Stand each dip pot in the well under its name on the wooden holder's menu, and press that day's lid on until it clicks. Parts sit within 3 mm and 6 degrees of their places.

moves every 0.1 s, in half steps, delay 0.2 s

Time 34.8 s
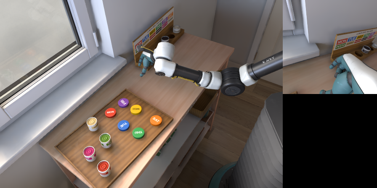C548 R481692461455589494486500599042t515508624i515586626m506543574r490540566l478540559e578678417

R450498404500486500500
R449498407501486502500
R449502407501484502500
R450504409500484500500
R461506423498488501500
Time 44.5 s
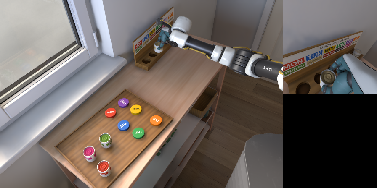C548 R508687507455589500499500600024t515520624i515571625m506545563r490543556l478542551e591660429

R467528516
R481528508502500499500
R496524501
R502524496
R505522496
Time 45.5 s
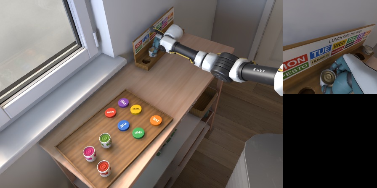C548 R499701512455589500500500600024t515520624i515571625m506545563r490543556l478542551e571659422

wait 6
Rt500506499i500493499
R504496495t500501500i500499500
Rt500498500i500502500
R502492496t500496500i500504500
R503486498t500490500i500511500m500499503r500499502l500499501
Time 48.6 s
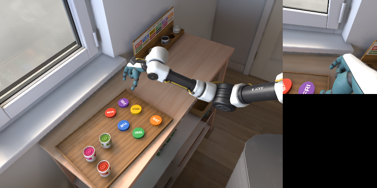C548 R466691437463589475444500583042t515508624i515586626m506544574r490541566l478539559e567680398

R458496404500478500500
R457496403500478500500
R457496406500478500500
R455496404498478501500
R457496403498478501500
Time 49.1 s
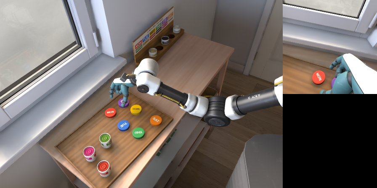C548 R456691414468589468429500571042t515508624i515586626m506544574r490541566l478539559e558681386

R457496403500478500500
R457496403500478500500
R457498403500478500500
R457500403500478500500
R455502404501478502500
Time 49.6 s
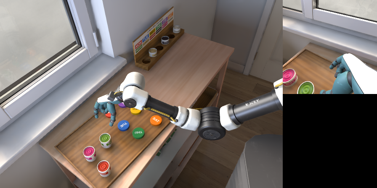C548 R443691385477589461415501552042t515508624i515586626m506544574r490541566l478539559e547676367

R459504409501478502500
R467504423498482501500
R475504442498488501500
R489502468
R499498488500498500500
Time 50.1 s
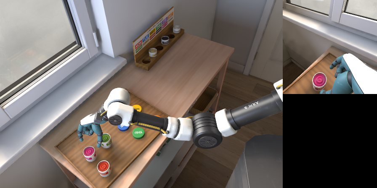C548 R433693363484589457407500537042t515508624i515586626m506544574r490541566l478539559e540669357

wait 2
R502496499
hold
R500496500
R500498500
hold
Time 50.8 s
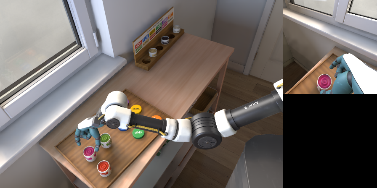C548 R432693362484589457407500536042t515508624i515586626m506544574r490541566l478539559e539668356

hold
hold
R501514492501500502500t500505500i500496500
R501532484
R502538486i500496500
R501528492t500504500i500496500
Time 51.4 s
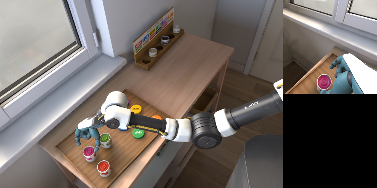C548 R432696362484589458407500536039t515510624i515584626m506544574r490541566l478539559e540669356

R500514497i500495500
Rt500503500i500495500
Rt500504500i500495500
Ri500494500
Rt500504500i500494500
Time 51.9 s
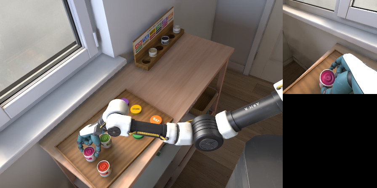C548 R432702360484589458407500536031t515515624i515578626m506544574r490541566l478539559e540670355

Rt501500500i500498500
Rt501505499i501495499
R502494496t501510499i501490498m500500497r500500497l501500498
R502486496t501514498i502487497
R502474499i501488497m500500497l501501497
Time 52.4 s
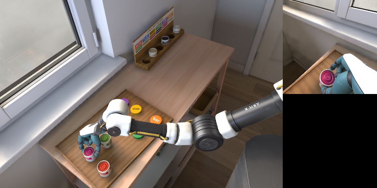C548 R432702361483589458407500536027t515516624i515573626m506544574r490541566l478539559e540670355

R505452506500504500500t501514497i501486497m500500497r500500497l501501497
R508434519500508500500t501514498m500500497
R516430540500516500500m500500497r500500497l500500498
R524442564500526500500m500500497r500500497l500500498
R530464582500532500500
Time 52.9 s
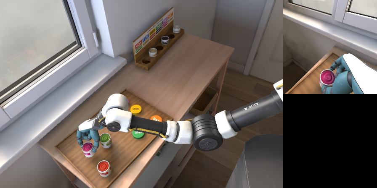C548 R432693362482589458408500539023t515519624i515571625m506544569r490541561l479540555e540669355

R530484587500534500500m500500497r500501497l500501498
R532496585502534499500
R532496585502536499500
R532498585500536500500m500501498r499501499l500501498
R531500584500534500500
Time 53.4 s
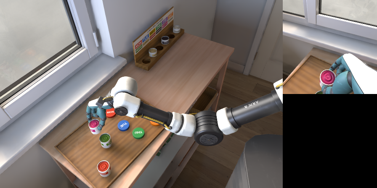C548 R440686386470589466425500566023t515519624i515571625m506544565r490541557l479541552e544674364

R526500570500528500500
R519498553500522500500
R510496527502512499500
R505496506502504499500
R502496496
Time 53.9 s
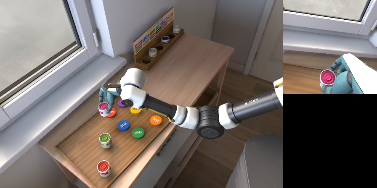C548 R446686406462589474444500583024t515519624i515571625m506545563r490542556l478542551e547676371

hold
hold
hold
B500498499
B499494496
B498487491
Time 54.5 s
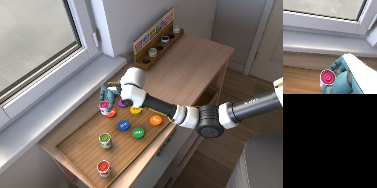C548 R446687406462589475445500583024t515519624i515571625m506545563r490542556l478542551e547676371

Rt500513498r500501499 B496479486
B495472481
B494466477
B493461474
B492457471
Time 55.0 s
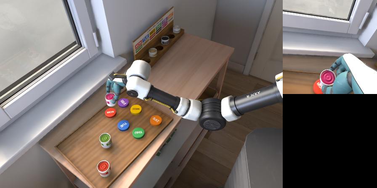C548 R454686423461589477449500586024t514519624i515571625m506545563r490543556l478542551e555676387

B491454469
B491452467
B490451466
B490449465
B490450466
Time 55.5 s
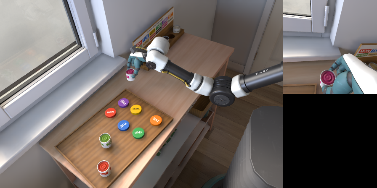C548 R477687464459589481459500591024t514519624i515571625m506545563r490543556l478542551e574676416

B491452468
B492455470
B492459472
B493464475
B494469479
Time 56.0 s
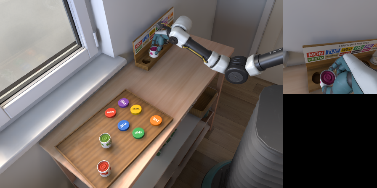C548 R504687501457589486470500595024t514519624i515571625m506545563r490543556l478542551e592676439

B496475483
B497481487
B498488492
hold
hold
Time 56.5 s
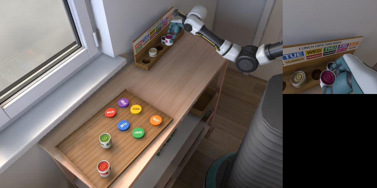C548 R525687524456589490477500597024t514519624i515571625m506545563r490543556l478542551e608676455

hold
hold
hold
hold
hold
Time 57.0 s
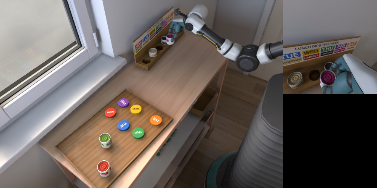C548 R525686523456589490477500597024t514519624i515571625m506545563r490543556l478542551e608676455

hold
hold
hold
hold
R517496525500510500500
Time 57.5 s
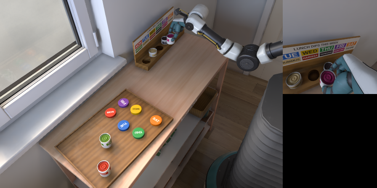C548 R525687524456589490477500597024t514519624i515571625m506545563r490543556l478542551e608676456

R530496556500522500500
R539494579500532500500
R544496586500534500500
R538496573502530501500
R530494553502522501500
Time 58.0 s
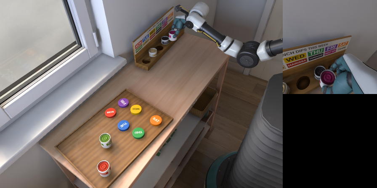C548 R532687537455589497495501600024t514519624i515571625m506545563r490543556l478542551e610673463

R516494527500512500500
R507494507
hold
hold
R484500509503502499500
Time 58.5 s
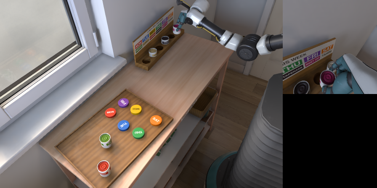C548 R537687548455589503508501600024t514519624i515571625m506545563r490543556l478542551e610670467

R467508521
R461518522
R469526518
R483528508
R494524501
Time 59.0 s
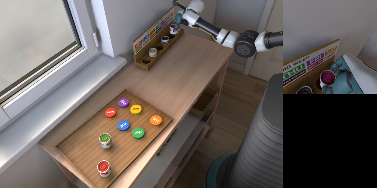C548 R531689552455589504509500600024t514519624i515571625m506545563r490543556l478542551e606664468

R501524498
R502524497
R502522497
R501516496
R501506496t502513497i502488498
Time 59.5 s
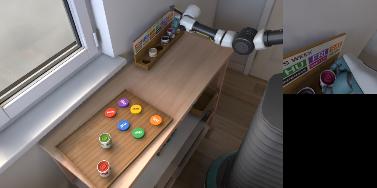C548 R529699554455589504509500600024t514519624i515571625m506545563r490543556l478542551e604662468

hold
hold
hold
hold
hold
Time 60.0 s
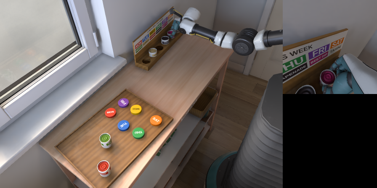C548 R529701553455589504509499600023t514520624i515572625m506545563r490543556l478542551e604663468

hold
R504494498
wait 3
R499496497t501506499i501493499
Rt499500500i500499500
Rt500498500i500502500
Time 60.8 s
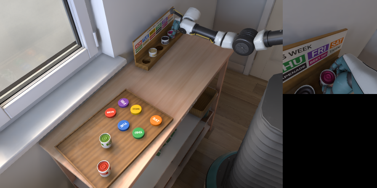C548 R529701554455589504509499600023t514520624i515572626m506545563r490543556l478542551e605663468

R502492497t500496500i500504500
R502486497t501490500i500512500m500499503r500499502l500499501
R503480495t501488500i500513499m500499507r500497503l501498505
R504464493t501492500i500509499m500498507r500498506l500499504
R505452489500498500500i500503500m500499507r500499504l501498504
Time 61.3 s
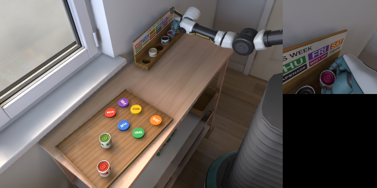C548 R529699554455589505509499600034t514513624i515580626m506544564r490542557l478541551e604663468

R493460464500486500500t500501500m500500505l500499504
R479480438500476500500t500501500r500501504l501499504
R470492422500470500500
R465492419500466500500m500500501
R466494417500466500500r500500502l500500501
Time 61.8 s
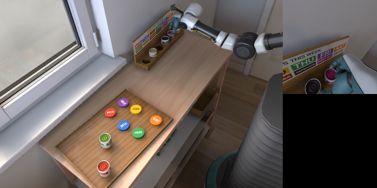C548 R526692544455589499497499600042t515508624i515586626m506543573r490541563l479539558e606666465

R466496417500466500500r500499501
R466496417500466500500
R466496417500466500500r500499501
R467496420500466500500
R465498419498466499500
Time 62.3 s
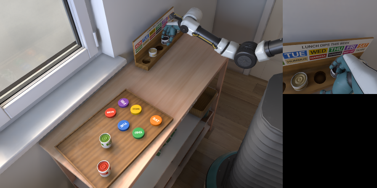C548 R517691522457589485466499594042t515508624i515586626m506543574r490540566l478539559e605672456

R466500417497466501500
R466500417499466502500
R466504417500466500500
R465504422500468500500
R470504432500474500500
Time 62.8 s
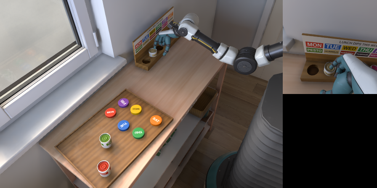C548 R507693498465589471436500577041t515508624i515586626m506543574r490540566l479539559e601673447

R479504448500480500500
R490500472500488500500
hold
R501496498
hold
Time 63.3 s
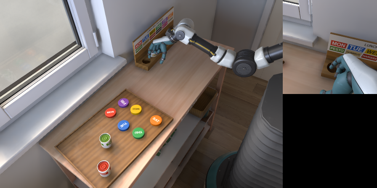C548 R502694487470589466425500566041t515508624i515586626m506543574r490540566l479539559e598672443

hold
hold
hold
R499498497
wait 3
B500503502
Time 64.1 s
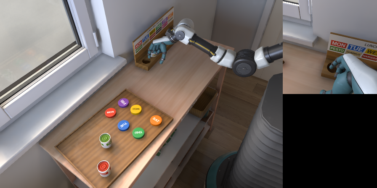C548 R502694487470589466425500566041t515508624i515586626m506543574r490540566l479539559e598672443

B501512510
B503525520
B504537529
B504547537
B505556545
B505561549
